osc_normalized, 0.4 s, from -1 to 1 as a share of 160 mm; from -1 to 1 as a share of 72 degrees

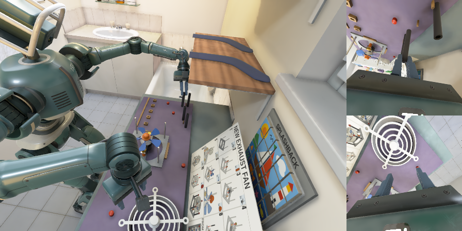R 510 -344 182, -1 0 -100, -58 -82 0, 63. L 605 252 155, 18 -64 -75, 96 27 0, 13. Base. Camera 622 -532 675, -6 75 -66, 99 15 7

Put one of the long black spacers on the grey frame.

[0.000, 0.000, 0.000, 0.000, 0.000, 0.000, -0.15, -0.136, -0.536, 0.214, 0.000, 0.000, 0.000, 1.00, 0.000, 0.000, 0.000]
